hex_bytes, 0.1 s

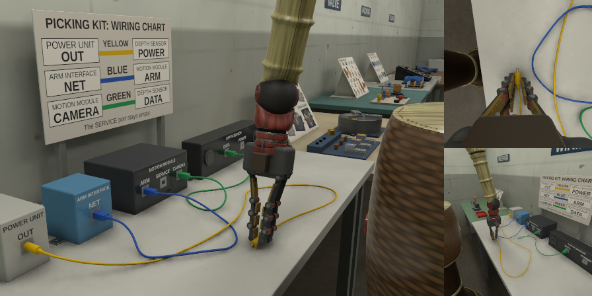R 79 382 784, -11 98 -17, -84 0 54, 14. Base. Camera 405, 0 25 97, 100 -1 0

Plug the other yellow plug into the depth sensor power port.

8078027D0800800800FFF800800800
